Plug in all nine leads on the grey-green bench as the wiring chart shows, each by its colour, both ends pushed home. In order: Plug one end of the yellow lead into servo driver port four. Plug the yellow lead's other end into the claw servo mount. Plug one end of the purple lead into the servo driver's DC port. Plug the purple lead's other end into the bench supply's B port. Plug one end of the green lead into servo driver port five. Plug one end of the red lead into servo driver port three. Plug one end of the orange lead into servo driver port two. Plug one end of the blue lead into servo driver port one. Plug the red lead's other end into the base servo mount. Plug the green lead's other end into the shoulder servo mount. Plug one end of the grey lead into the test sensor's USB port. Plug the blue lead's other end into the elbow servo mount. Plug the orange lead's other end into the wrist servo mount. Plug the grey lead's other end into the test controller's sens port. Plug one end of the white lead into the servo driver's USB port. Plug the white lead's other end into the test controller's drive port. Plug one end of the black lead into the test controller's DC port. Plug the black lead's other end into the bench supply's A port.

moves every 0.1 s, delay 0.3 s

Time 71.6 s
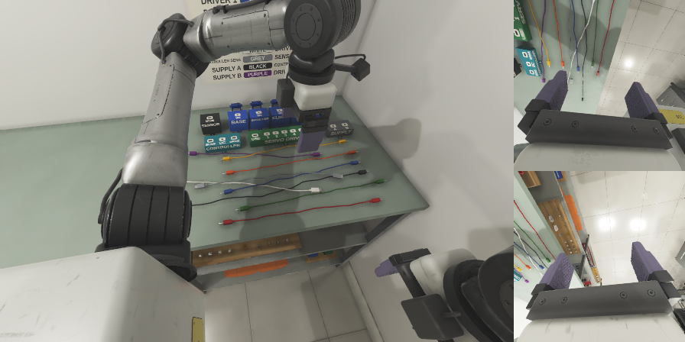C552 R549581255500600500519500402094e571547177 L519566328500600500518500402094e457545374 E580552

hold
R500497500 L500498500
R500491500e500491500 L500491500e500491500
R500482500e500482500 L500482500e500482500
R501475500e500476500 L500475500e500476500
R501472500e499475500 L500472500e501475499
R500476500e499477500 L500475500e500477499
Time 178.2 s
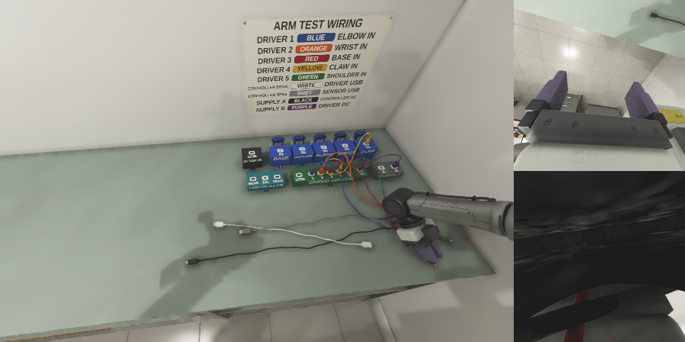C552 R629656291546547425585500552011e632576274 L402565252500600500598500518094e356545190 E490552

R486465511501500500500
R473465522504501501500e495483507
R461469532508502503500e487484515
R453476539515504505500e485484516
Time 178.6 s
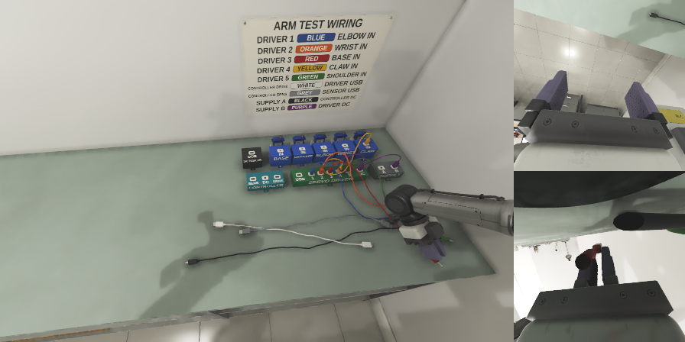C552 R628650292546547425585500552011e634573273 L402565252500600500598500518094e356545190 E490552

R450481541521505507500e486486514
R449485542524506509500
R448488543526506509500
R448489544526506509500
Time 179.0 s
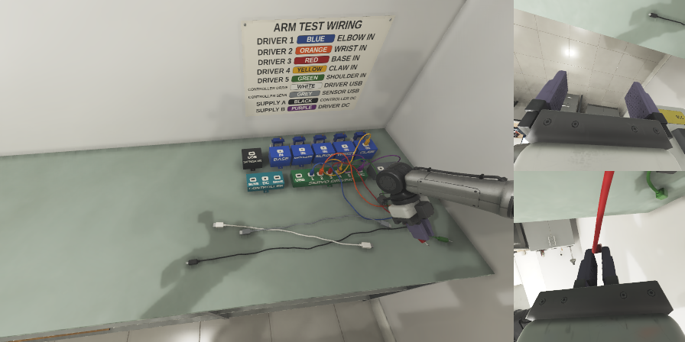C552 R614638304542557430587497550011e630568277 L402566253500600500598500518094e356545190 E490552

R447490545526506509500
R448491545526506510500e483492514
R448491545527506510500e482492514
R447491546527506509500e480492514
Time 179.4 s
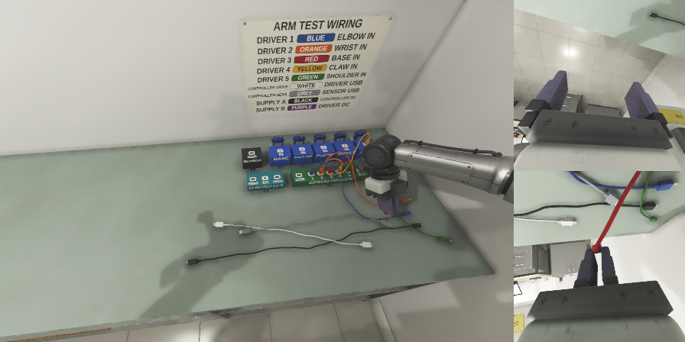C552 R593632321529583452591492541011e624563282 L402565252500600500598500518094e356545190 E490552

R447493547527506509500e478496515
R447492548527506509500
R448493548527506509500
R448494547527506509500
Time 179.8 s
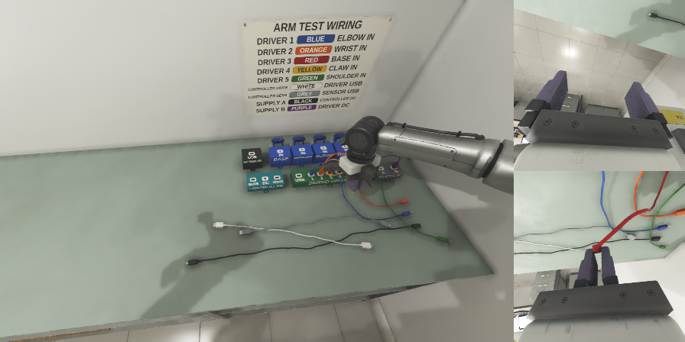C552 R568628342513598488596491528011e614560290 L402565252500600500598500518094e356545190 E490552

R449495548526506509500e470503516
R450497548523505508500e464504517
R452501547519504507500e458507518
R458507542513502504500
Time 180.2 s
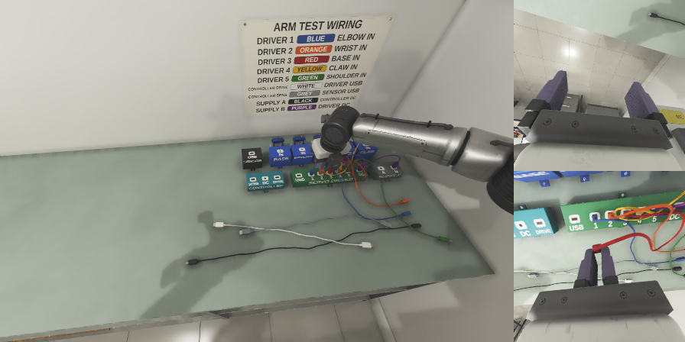C552 R550625359502598520598494518011e606560295 L402565252500600500598500518094e356545190 E490552

R465511536507501502500
R476517528
R485519522
R494517514
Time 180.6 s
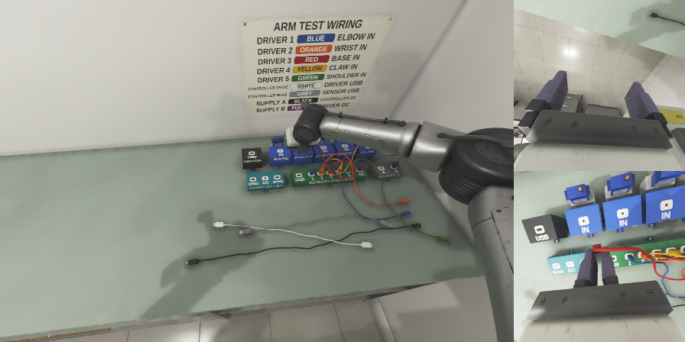C552 R528626379495589545599500511011e585565303 L402565252500600500598500518094e356545190 E490552

R498512508
R500507504
hold
hold
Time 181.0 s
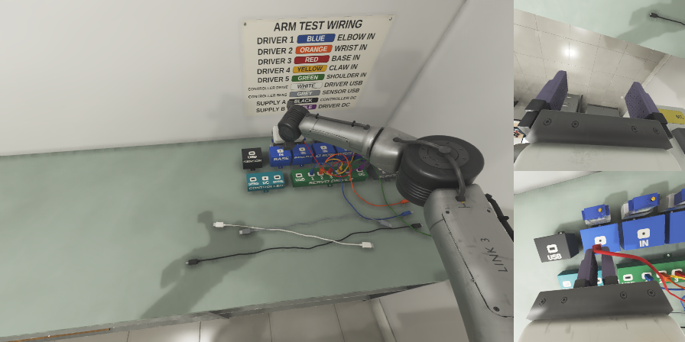C552 R522631387495589546599500511011e576570305 L402565252500600500598500518094e356545190 E490552

R501501500
hold
hold
R500505500
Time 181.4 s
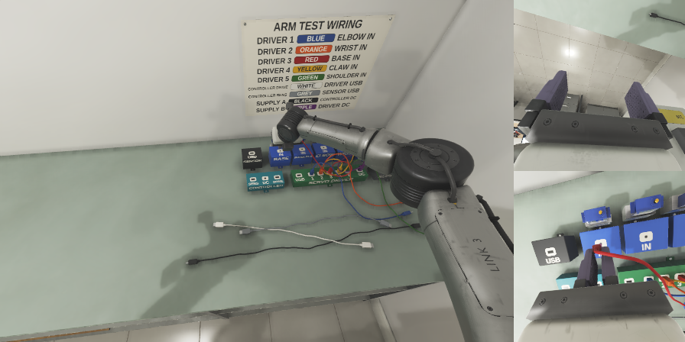C552 R522633388495589546599500511011e575571305 L402565252500600500598500518094e356545190 E490552

R500509500
R500512500
R501512500
R501510500
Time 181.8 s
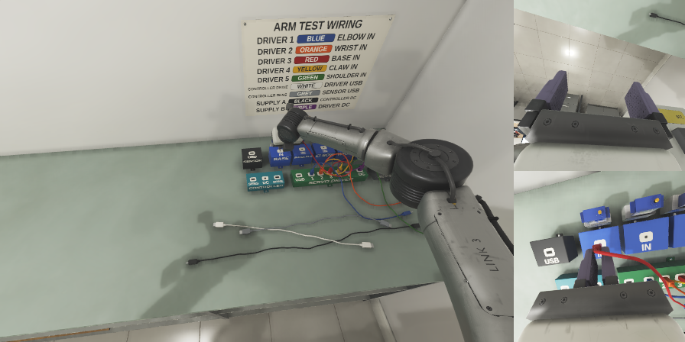C552 R522635388495589546599500511011e575572305 L402565252500600500598500518094e356545190 E490552

R500508500
R499507500
R499508499
R500506499
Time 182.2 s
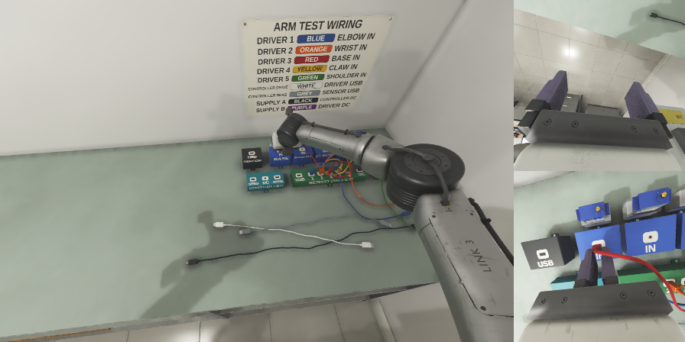C552 R523639388495589546599500511011e574575305 L402565252500600500598500518094e356545190 E490552

hold
hold
R501503498
hold
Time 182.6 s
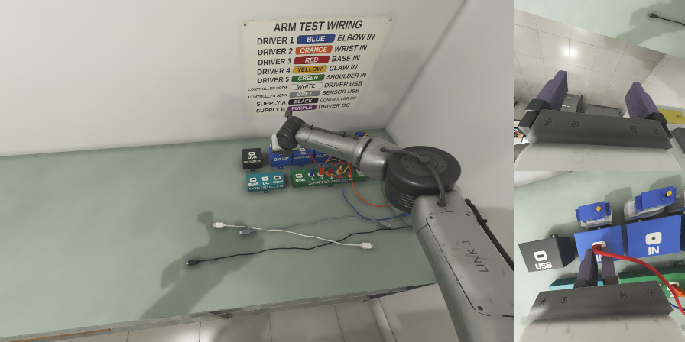C552 R522641388495588547599500511011e574576305 L402565253500600500598500518094e356545190 E490552

R501506497
R501508496e499500500
R501510496
R501509497
R501511497
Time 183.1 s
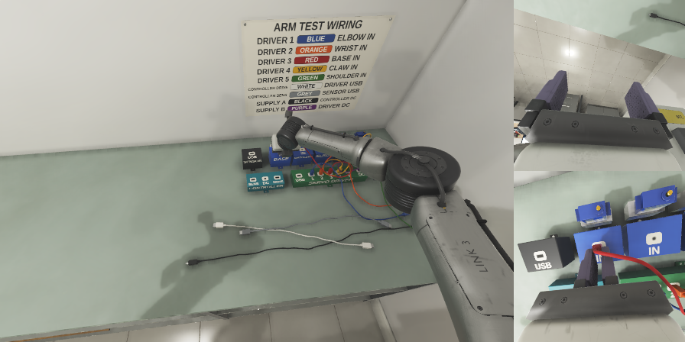C552 R522641388494588547599500511011e574576305 L402565253500600500598500518094e356545190 E490552

R501511496
R501511496
hold
hold
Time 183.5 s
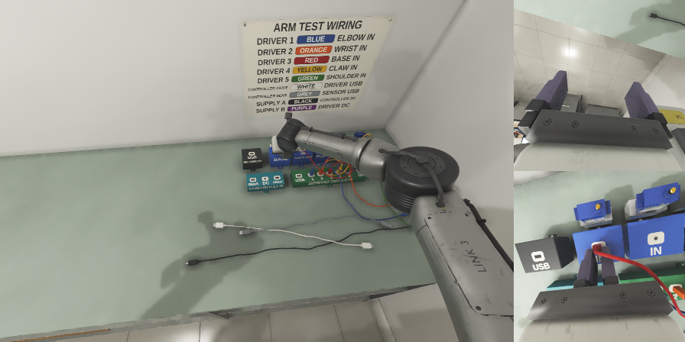C552 R522643388494588548599501511011e574577305 L402566253500600500598500518094e356545190 E490552

R501504496
R501501496498500499511
hold
R501500497
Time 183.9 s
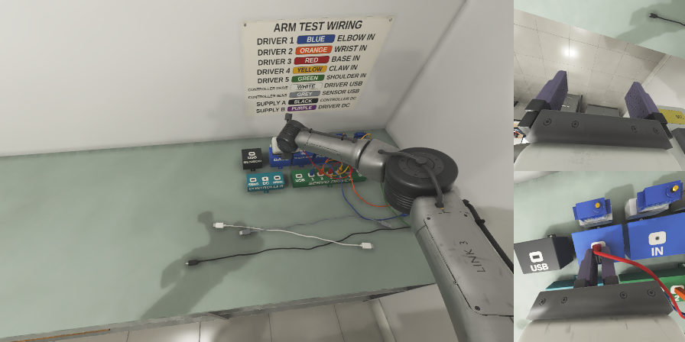C552 R522644388494588548599500511011e574577305 L402565253500600500598500518094e356545190 E490552

hold
R500497500
R500493497
R502486491
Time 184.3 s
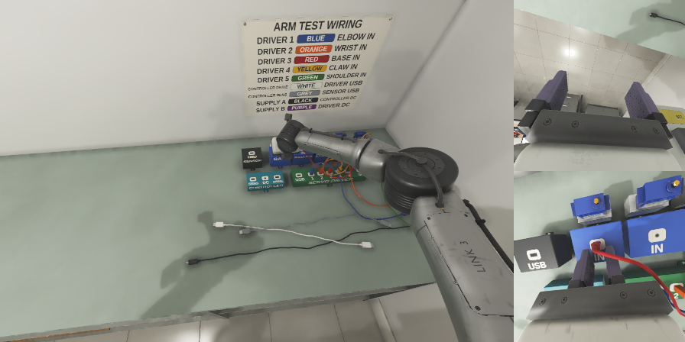C552 R523644387495588547599500511022e574577305 L402565252500600500598500518094e356545190 E490552

R510478483
R520474475499499499500e536474493 Le500500500
R535477467494496495500e544472488
R548485460488492491500
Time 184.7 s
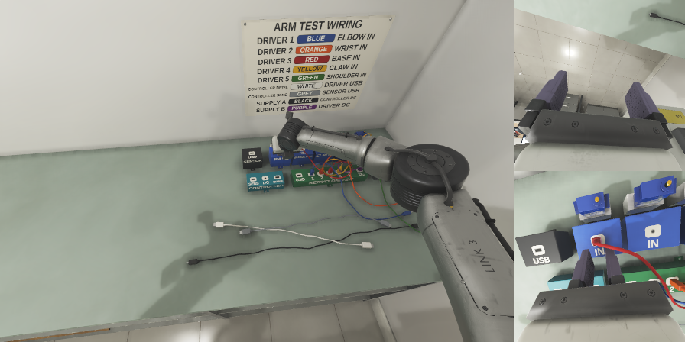C552 R523640384495588546599500511022e576575305 L402565252500600500598500518094e356545190 E490552

R555494458482488486500
R558499458478485482500
R557501460476483481500
R558502461476483480500e522490488
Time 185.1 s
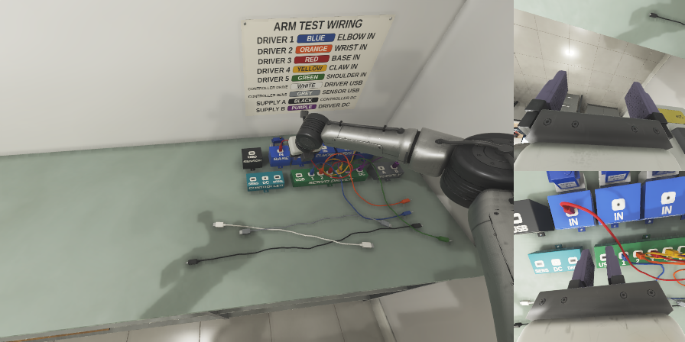C552 R538631370500593537598493519022e593564301 L402565252500600500598500518094e356545190 E490552

R559503461476483480500e519491489
R560503461475483480500e517491489
R560503462475483480500
R559502463476483480500
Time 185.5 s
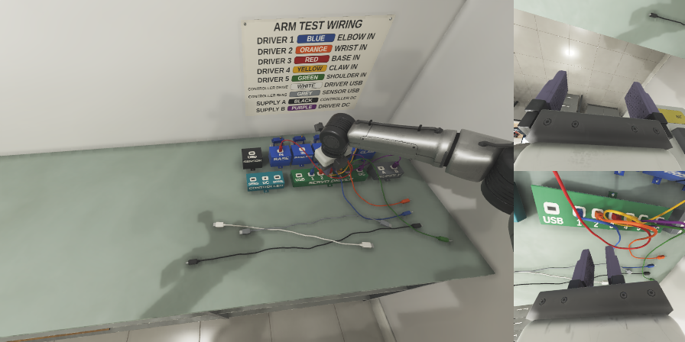C552 R562632354521597509586478545022e605561295 L402565252500600500598500518094e356545190 E490552

R559503463476483480500
R560503464476483480500
R560504465476483479500
R560504466476483480500e520509486
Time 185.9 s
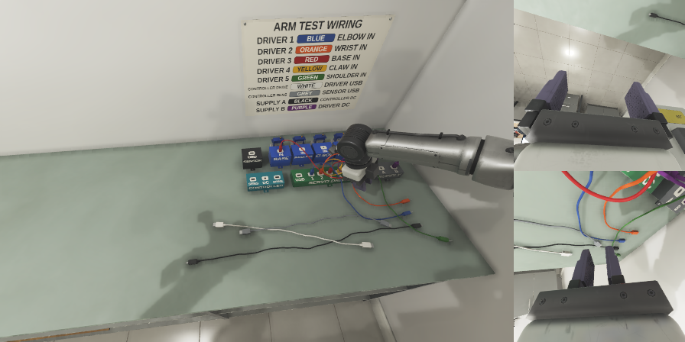C552 R586633339547587486565476572022e613558291 L402565252500600500598500518094e356545190 E490552

R560505466477484481500e521508484
R560507466479486483500e524510480
R554510470486490488500e528516475
R547513473492494493500e531520470
